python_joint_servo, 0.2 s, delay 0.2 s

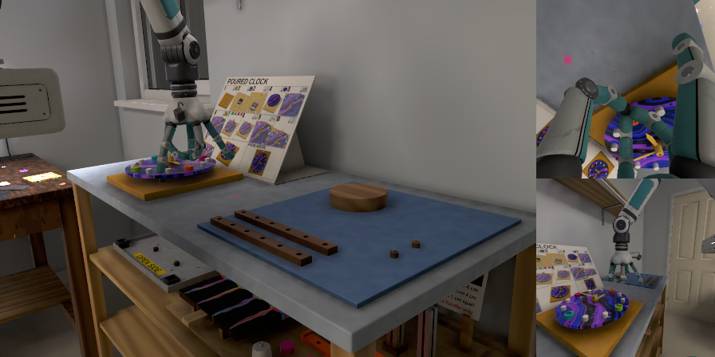R joints -28 40 106 -1 34 -61, 513 243 85, 0 -1 -100, 0 100 -1, 10, tips 0 -12 132, 89 -29 145, 8 11 132, -7 11 133, -94 -31 144. Torso joints 803. Base. Camera 19 -708 295, 59 77 -24, 79 -61 -4
arm.servo_j([-0.493, 0.705, 1.853, -0.010, 0.588, -1.073])
arm.gripper.move(0.010)
arm.move_thumb(0.000, -0.012, 0.132)
arm.move_index(0.089, -0.029, 0.145)
arm.move_middle(0.008, 0.011, 0.132)
arm.move_ring(-0.007, 0.011, 0.133)
arm.move_little(-0.094, -0.031, 0.144)
torso.move(0.803)
base.move(0.000, 0.000, 0.000)

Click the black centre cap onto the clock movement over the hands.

arm.servo_j([-0.646, 0.831, 1.582, 0.002, 0.728, -0.930])
arm.gripper.move(0.000)
arm.move_thumb(0.000, -0.009, 0.129)
arm.move_index(0.090, -0.029, 0.145)
arm.move_middle(0.006, 0.008, 0.130)
arm.move_ring(-0.005, 0.008, 0.130)
arm.move_little(-0.099, -0.033, 0.140)
